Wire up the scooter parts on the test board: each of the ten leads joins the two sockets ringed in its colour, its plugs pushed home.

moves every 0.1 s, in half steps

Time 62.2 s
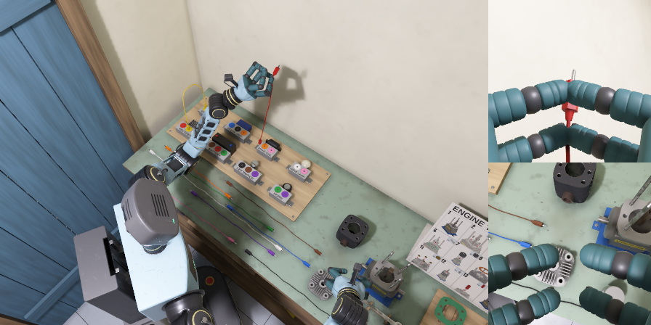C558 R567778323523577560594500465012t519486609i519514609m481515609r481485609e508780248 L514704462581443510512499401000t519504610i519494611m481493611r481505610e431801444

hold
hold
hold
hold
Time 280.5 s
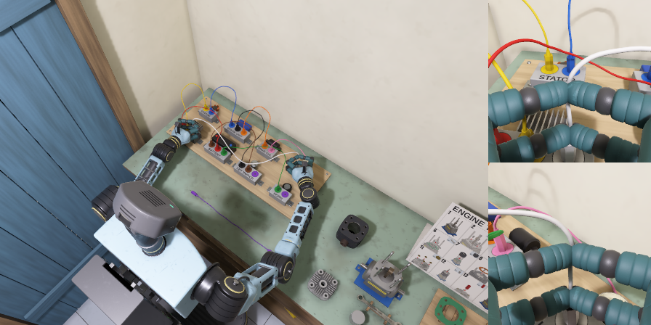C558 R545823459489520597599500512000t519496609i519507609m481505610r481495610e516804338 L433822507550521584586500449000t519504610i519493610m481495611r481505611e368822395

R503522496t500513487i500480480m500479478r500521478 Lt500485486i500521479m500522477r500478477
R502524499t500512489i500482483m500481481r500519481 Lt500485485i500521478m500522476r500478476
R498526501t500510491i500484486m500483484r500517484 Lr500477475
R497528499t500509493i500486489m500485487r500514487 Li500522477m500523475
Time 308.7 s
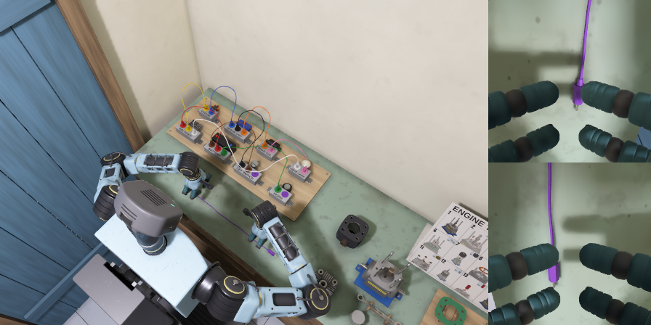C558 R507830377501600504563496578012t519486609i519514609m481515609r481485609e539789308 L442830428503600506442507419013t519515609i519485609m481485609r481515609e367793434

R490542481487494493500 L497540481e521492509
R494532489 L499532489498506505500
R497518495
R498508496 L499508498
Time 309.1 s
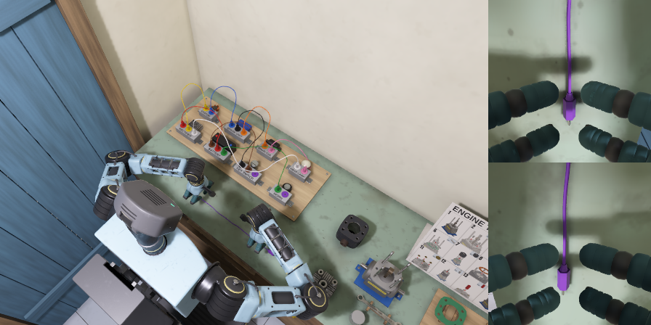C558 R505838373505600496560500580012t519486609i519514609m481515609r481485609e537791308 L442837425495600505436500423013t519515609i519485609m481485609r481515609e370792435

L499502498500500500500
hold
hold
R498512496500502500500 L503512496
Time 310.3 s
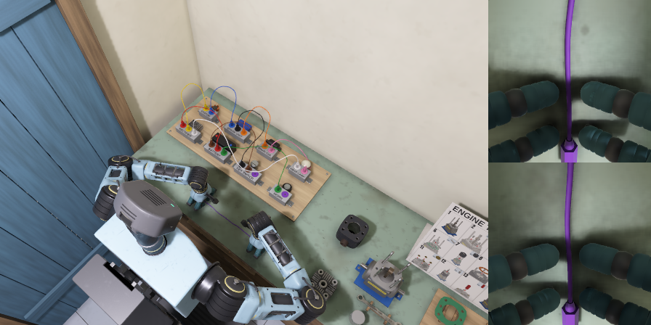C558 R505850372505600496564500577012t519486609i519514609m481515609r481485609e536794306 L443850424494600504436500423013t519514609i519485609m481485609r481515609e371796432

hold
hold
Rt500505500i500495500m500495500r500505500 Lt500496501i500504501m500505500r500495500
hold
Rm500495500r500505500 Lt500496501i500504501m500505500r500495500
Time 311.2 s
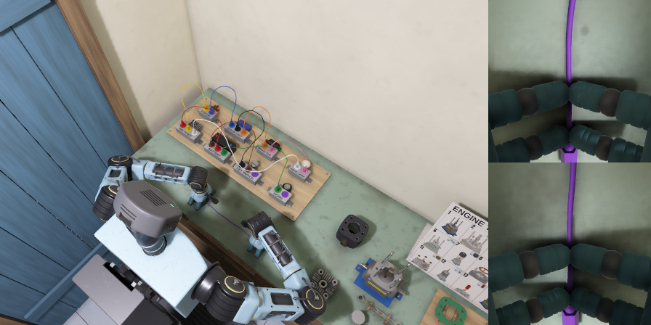C558 R505850372505600496564500577000t519494609i519507609m481507610r481492610e536794306 L443850424495600504436500423000t519506609i519493609m481492610r481507610e371796432

Rt500505500i500495500m500494499r500506499 Lt500495500i500505500m500506499r500495499
Rt500505500m500494499r500506499 Lt500495500i500505500m500506499r500494499
Rt500505499i500494499m500496498r500507498 Lt500495499i500506499m500507498
Rt500505496i500493495m500492493r500508493 Lt500495496i500507495m500508493r500492493
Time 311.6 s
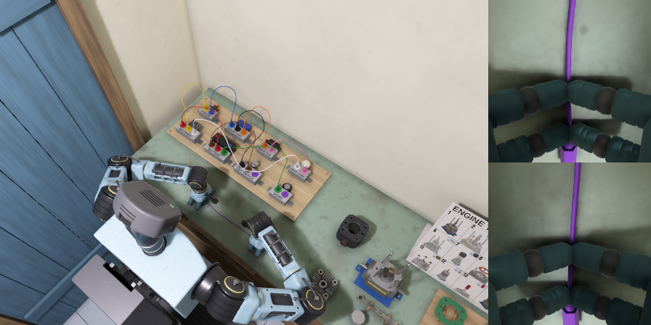C558 R505850372505600496564500577000t519495611i519507610m481507612r481494612e536794306 L443850423495600504436500423000t519505611i519493611m481493612r481506612e371796432

Rt500512488i500482483m500481480r500519480 Lt500488488i500518483m500519481r500481481
Rt500517481i500475471m500474468r500525468 Lt500482480i500525470m500525467r500475467
Rt500518480i500474468m500474465r500526465 Lt500481478i500526467m500526464r500474464
R500488500r500525466 L499488498502498499500t500482480i500525468m500526466r500475466
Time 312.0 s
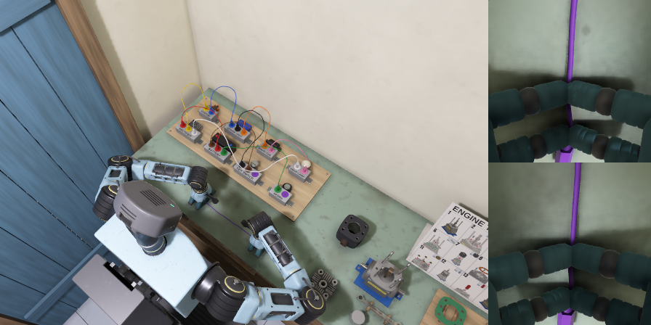C558 R505850372505600496564500577000t519496609i519506609m481505610r481495610e536794306 L443850424495600504436500423000t519504609i519494609m481495610r481505610e371796432

R500462504502502499500i500475469 L504462500501496497500r500475467
R504436512511502503500 L516434501501494488500t500482480m500525467
R506420520526504511500 L529420503500490470500
R509414527543502522500 L540414504497488452500
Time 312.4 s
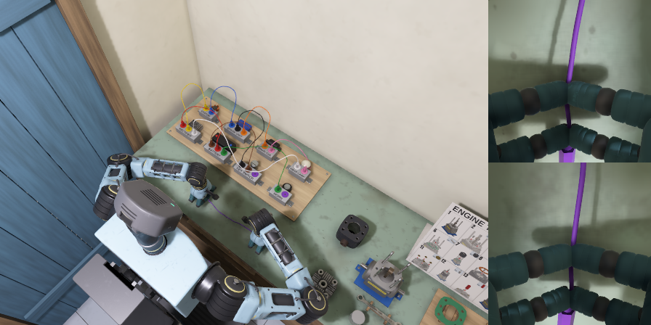C558 R505842374502600502565497576000t519496609i519506609m481505610r481495610e537792304 L446842424502600505439505421000t519504609i519494609m481495610r481505610e370794433

R511414535553500533500 L549414508491488439500
R514418540559498539500 L557418509484486431500
R518422547559498544500 L563422512481484429500
R522428551558504546500 L566430515479478430500
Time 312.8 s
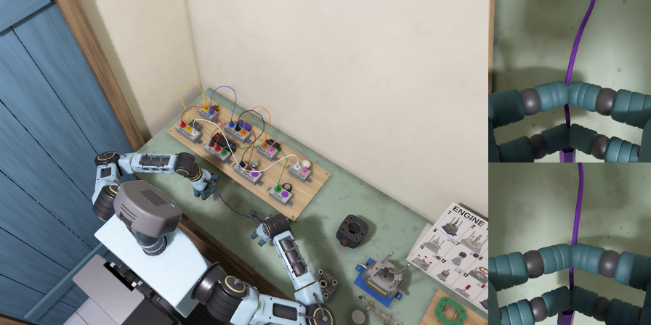C558 R507828382482593533566487574000t519496609i519506609m481505610r481495610e540784291 L456828425538593499450520415000t519504609i519494609m481495610r481505610e360790433

R527434556556510547500 L569436520478472432500
R531440558551518546500 L570442522476466436500
R533448559547526543500 L572448525476458441500
R534456561542532541500 L570458526478450446500
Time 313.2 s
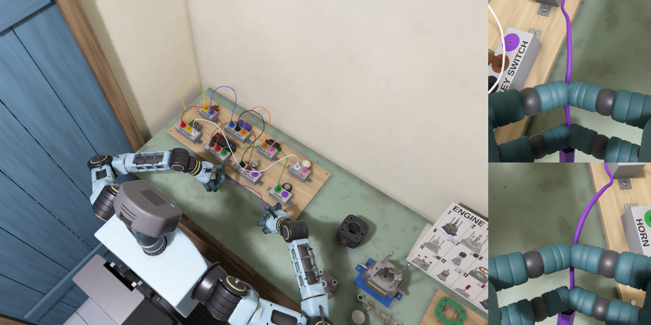C558 R511817392463571560576486563000t519496609i519506609m481505610r481495610e539781283 L469817429569572499475522406000t519504609i519494609m481495610r481505610e356791430

R533466559537540537500 L571466528481444451500
R533474559533546532500 L567472528485438458500
R534480557527550526500e495516503 L565478529487434462500
R531484556525554521500e492526511 L560484529493430465500
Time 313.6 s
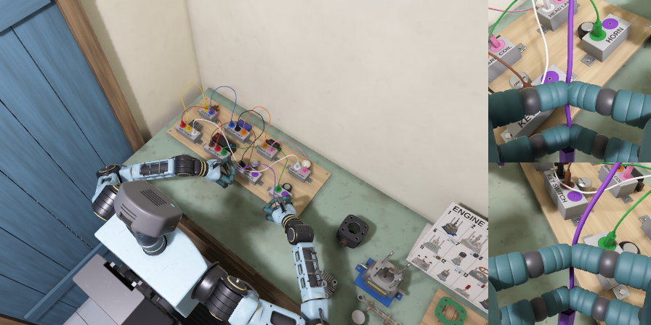C558 R517811403469550581591492540000t519496609i519506609m481505610r481495610e537783282 L481811435582554519513514402000t519504609i519494609m481495610r481505610e362803423

R529488555524556517500 L556488529497428468500
R525492552524556512500 L553492529501426472500e605584411
R525494552523558509500 L551496528505426475500e613570409
R529500550523560506500 L547500530508424476500e616552407
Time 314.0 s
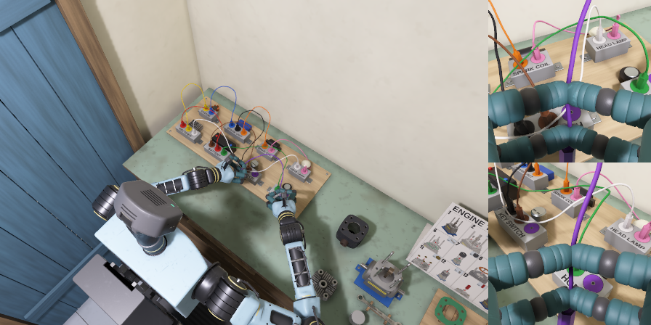C558 R522810412489539591599497513000t519496609i519506609m481505610r481495610e533794286 L490810440578542547549508413000t519504609i519494609m481495610r481505610e379818410

R530504550522564502500 L544506529510426477500e616536412
R530508545521562501500r500525467 L541508526514430479500e611518424
R527510542520556499500 L536508522515438481500e600504441
R523514540516546496500 L531510520514450484500
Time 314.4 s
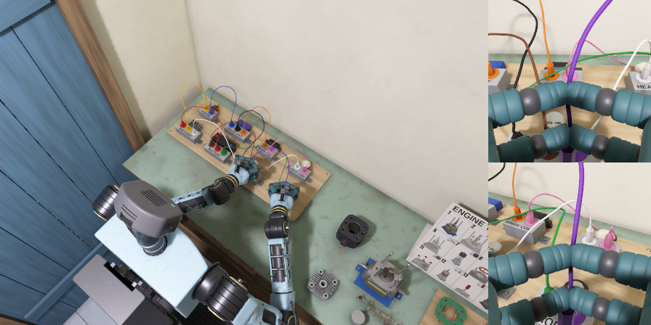C558 R529810421524526594597500475000t519496609i519506609m481505610r481495610e514815296 L498811447552528581583503445000t519504609i519494609m481495610r481505610e397822397

R518518538512534496500 L529514521511464487500
R513518534506522499500 L525516523507478492500
R510516528 L518516522
R506512520 L510510515
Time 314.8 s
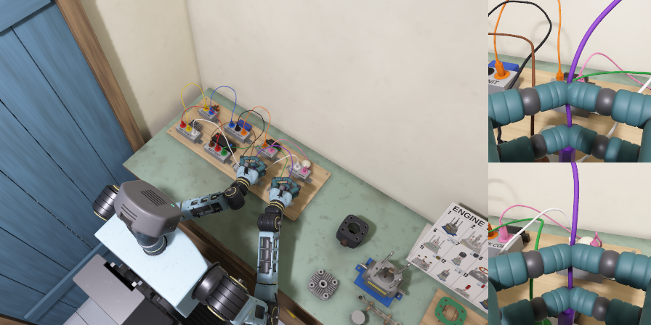C558 R532813427538521590592501461000t519496609i519506609m481505610r481495610e502822304 L502813452539521589592500460000t519504609i519494609m481495610r481505610e407820394

L504506507
hold
hold
hold
hold
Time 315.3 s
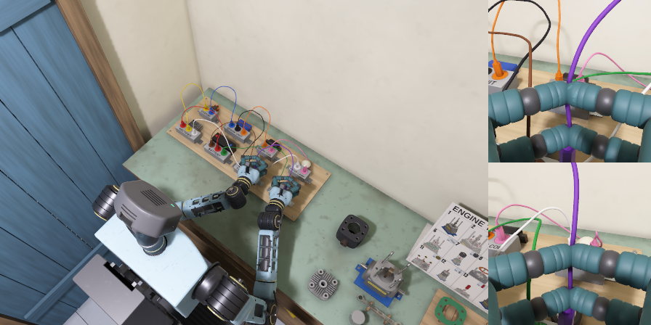C558 R533814429539521590592501460000t519496609i519506609m481505610r481495610e502822306 L503814453539521590592500460000t519504609i519494609m481495610r481505610e407820395

hold
R498498501
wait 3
R501508493 L495508496
R502518487 L494518492
R503524489 L495524496
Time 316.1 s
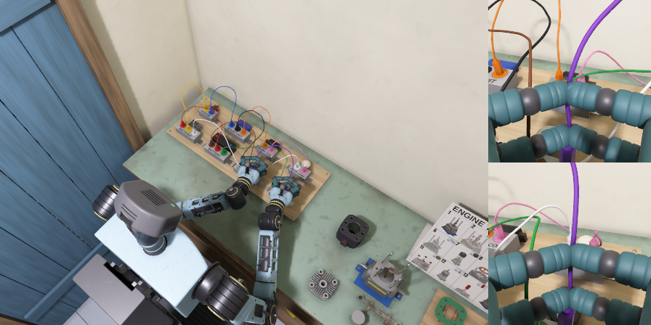C558 R533815428539521590592501460000t519496609i519506609m481505610r481495610e501822305 L503815452539521590592500460000t519504609i519494609m481495610r481505610e407821394

R502524495 L497524499
R501520502 L500520504
R500518504 L500516504
R499512503 L500512504
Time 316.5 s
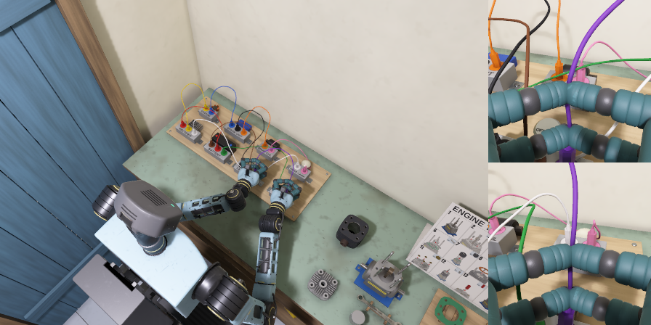C558 R534819428539521590592501460000t519496609i519506609m481505610r481495610e500822304 L503819453539521590592500460000t519504609i519494609m481495610r481505610e406821394

R498508501
R495506498 L494506497
R491506496 L491506491
R487506493 L489506488
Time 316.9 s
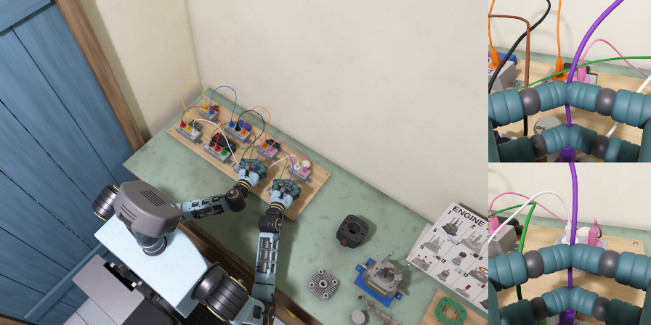C558 R533820428539521590592501460000t519496609i519506609m481505610r481495610e499823304 L502820452539521590592500460000t519504609i519494609m481495610r481505610e406821394

R487504493 L489504488
hold
R495504498
hold
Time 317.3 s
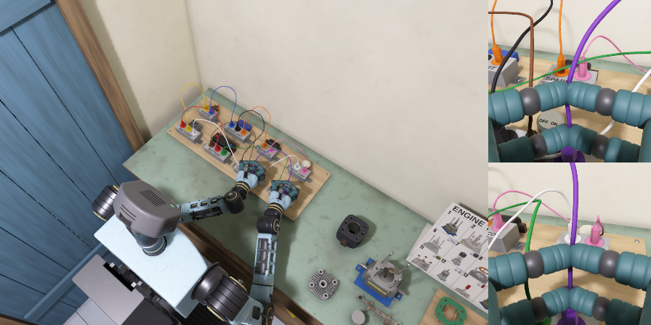C558 R532820427539521590592501460000t519496609i519506609m481505610r481495610e498823304 L501820451539521590592500460000t519504609i519494609m481495610r481505610e405822393

hold
hold
hold
hold
hold
hold
hold
hold
hold
hold
hold
hold
hold
Lt500482481
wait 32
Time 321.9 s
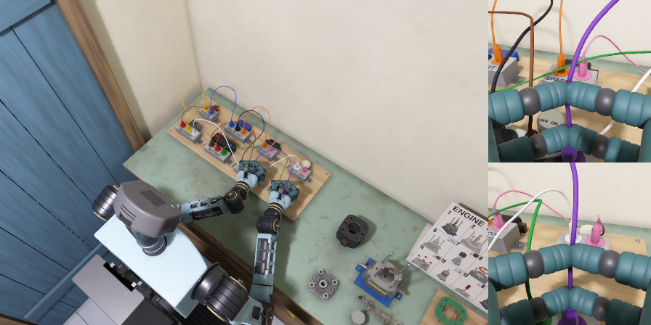C558 R532820427539521590592501460000t519496609i519506609m481505610r481495610e498823304 L501820451539521590592500460000t519504609i519494609m481495610r481505610e404822393

R500512500 L501508502
R501518502 L500516504
R500522500e497500499 L499518503
R497520499e498502496 L496518502
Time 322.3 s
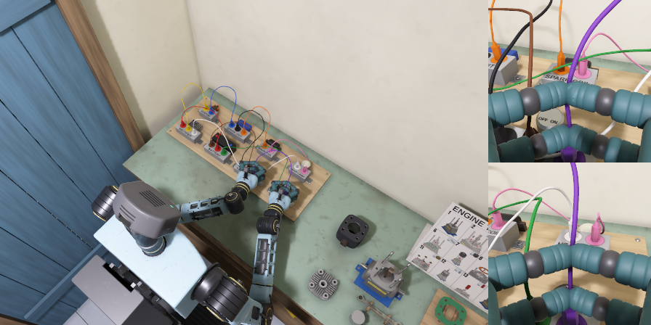C558 R532821427539521590592501460000t519496609i519506609m481505610r481495610e498823304 L501822451539521590592500460000t519504609i519494609m481495610r481505610e405821393

R500522500t500517481i500475470m500475467r500525468 L500520500
R504526500t500516483i500476473m500476471r500524471 L503522501
R507528505t500515486i500478477m500477475r500522475 L505524504
R506530508t500513487i500480480m500479478r500521478 L505526509
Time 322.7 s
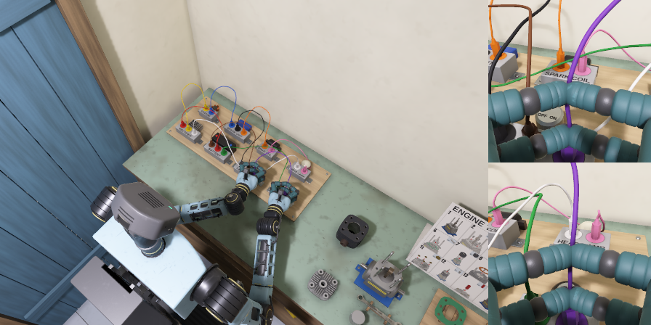C558 R532823427539521590592501460000t519496609i519506609m481505610r481495610e498823304 L501823451539521590592500460000t519504609i519494609m481495610r481504610e405822393

R504528507t500512489i500481483m500481481r500519481 L502522508
R503526505t500512490i500482484m500481482r500518482 L501522506
Rt500512489i500482483m500481481
Ri500481482r500519481
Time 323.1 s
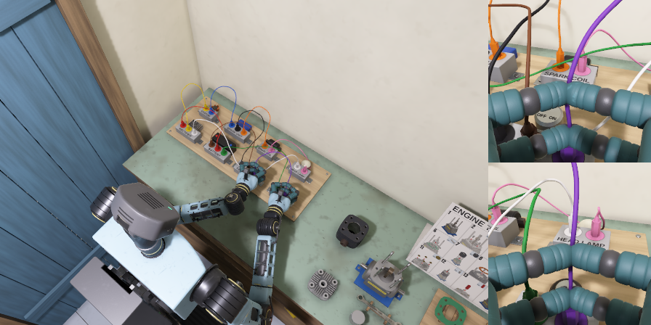C558 R532823427539521590592500460000t519496609i519507609m481505610r481495610e498823304 L501823451540520590592500460000t519504609i519494609m481495610r481504610e405821393

Rm500480480
Rt500513488i500480481m500480479r500520480
Ri500480480m500479478r500520479
Rt500514487
Ri500479479m500479477r500521478
Rt500514486i500479478r500521477
Rm500478476
R504520507t500515486i500478477r500522476
R504512507t500515485m500477474r500522475 L500512504e494500505
R501504506i500478476 L499504503
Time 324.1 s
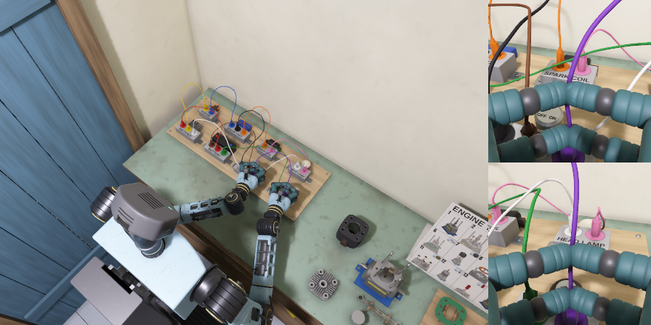C558 R532823427539521590592500460000t519496609i519506609m481505610r481495610e498823304 L501823451539521589592500460000t519504609i519494609m481495610r481504610e405821393

R500498504i500477475m500477473r500523474 L498498501
R500494504t500516484r500523473 L498494501
R499494503i500477474m500476472 L497494499
R498494501t500516483i500476473m500476471r500523472 L497494499
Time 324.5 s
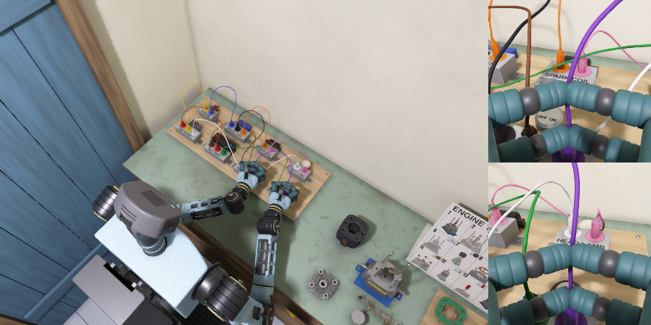C558 R532822427539522590592501460000t519496609i519506609m481505610r481495610e498823303 L501822451539521589592500460000t519504609i519494609m481495610r481505610e404822394

R498494501i500476472r500524471
Rm500475470
Rt500517482i500476471m500475469r500524470 L496498497502500499500
Rr500524469
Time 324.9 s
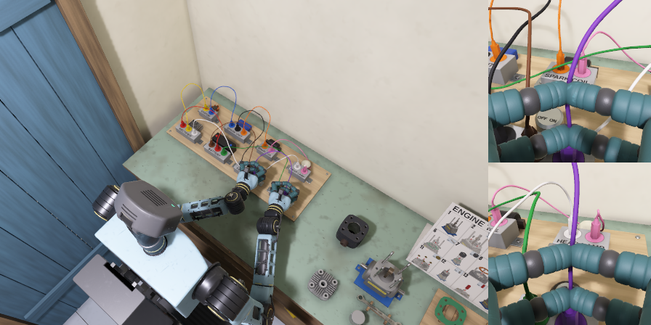C558 R532822427539522590592501460000t519496609i519506609m481505610r481495610e498823303 L501822451539521590592500460000t519504609i519494609m481495610r481505610e404822393

Rt500517481i500475470m500475468r500525468
Ri500475469m500475467 L497498499
Rt500516483i500477473m500476471r500523472 Lt500484483i500524472m500523471r500477471
Rt500506491i500487486m500487485r500513485 Lt500494492i500514486m500513485r500487485
Rt500494498i500502497m500502496r500497496 Lt500506499i500499497m500497497r500503497
Rt500490500i500508500m500509499r500491499 Lt500510500i500492500m500491499r500510499
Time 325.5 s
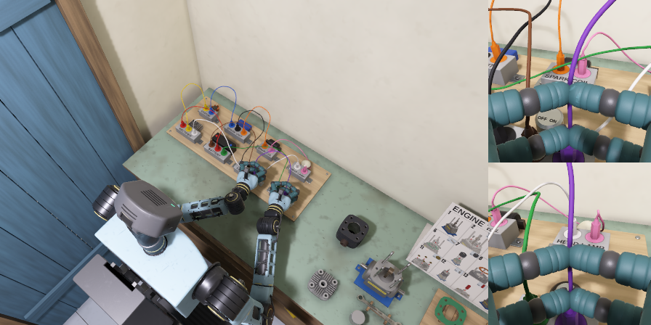C558 R532822427539521590592501460000t519494608i519506608m481506609r481494609e498823303 L501822451539520590592500460000t519506608i519494609m481494609r481506609e404822393

Rt500490501i500510501m500510500r500489500 Lt500510502i500490501m500490500r500510500
Ri500507502m500510501r500491502 Lt500507502i500492502
Rt500498501m500505501r500496501 L497500499t500502501i500497501m500496501r500503501
Rm500501500 Lm500499500
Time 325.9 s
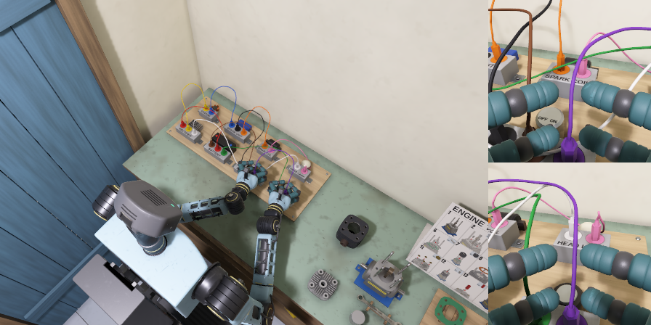C558 R532822427539521590592501460013t519485609i519514609m481516609r481485609e498823303 L501822451539521590592500460013t519515609i519485609m481485609r481515609e404822393

R494496489m500499500r500501500 L493496490
R486488473 L487488475
R479476455m500499500 L479476457
R471462441e497496447 L473462440
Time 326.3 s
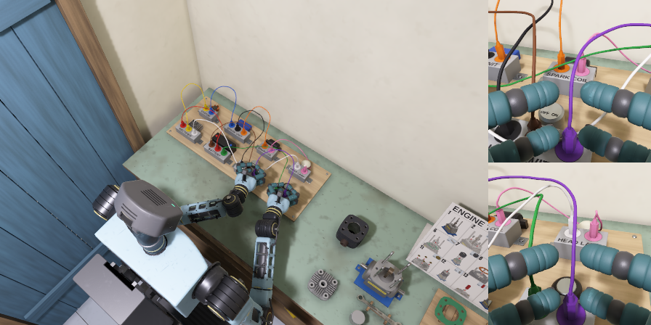C558 R530819422539521590592501460013t519486609i519514609m481515609r481485609e497823300 L499819446539521590592500460013t519514609i519485609m481485609r481515609e403822392

R468448431e500492439 L467450429
R465436426e502488436 L465436424
R468434431e503488444 L467434432
R474444446e504490460 L474444446
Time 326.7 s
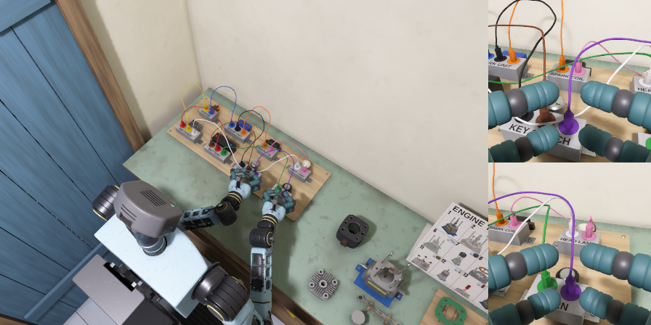C558 R525809410539521590592501460013t519486609i519514609m481515609r481486609e498821290 L494809434540521589591500459013t519514609i519485609m481485609r481515609e400824386

R481458465e503494476 L482458466
R489472479e504496487 L489472479
R494482489 L494482489
hold
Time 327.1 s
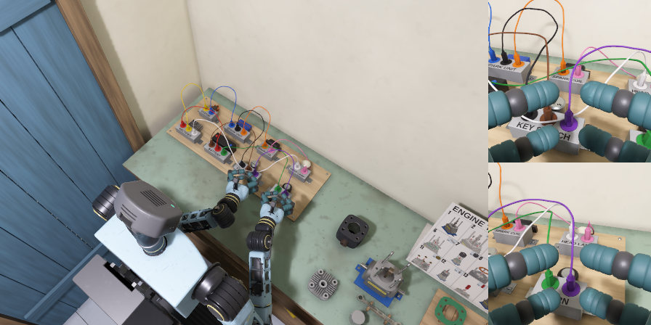C558 R523805407539521590592501460013t519486609i519514609m481515609r481486609e498821286 L492805430539521590592500460013t519514609i519486609m481485609r481515609e401824384

R496494497 L496496497
hold
hold
R497500499
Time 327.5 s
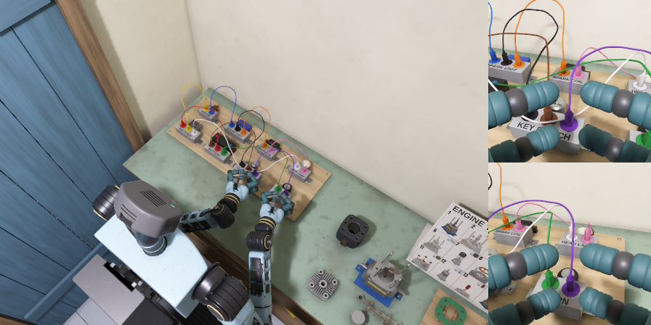C558 R523804406539521590592501460013t519486609i519514609m481515609r481486609e498821286 L492804430539521590592500460013t519514609i519486609m481485609r481515609e401824384

hold
hold
hold
hold
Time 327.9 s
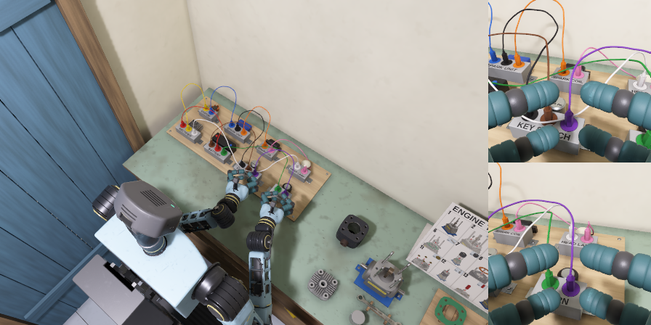C558 R523804406539521590592501460013t519486609i519514609m481515609r481486609e498821286 L492804430539521590592500460013t519514609i519486609m481485609r481515609e401824384

done
